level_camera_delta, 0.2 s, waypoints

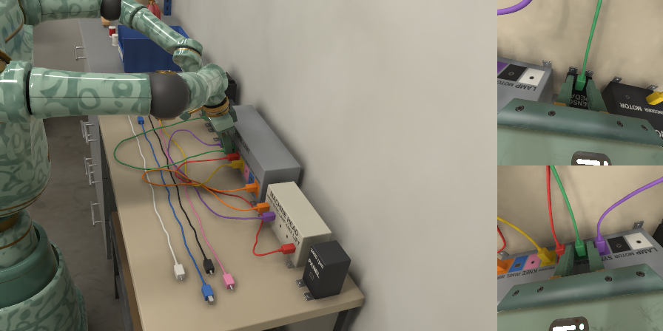R 20 652 1087, 29 95 11, -36 0 93, 26. L -50 652 1272, 31 94 12, -36 0 93, 26. Base. Camera 705, 7 54 84, 99 -12 0

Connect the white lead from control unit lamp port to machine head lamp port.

R498493499500500500500 L498493499500500500500 B500500500
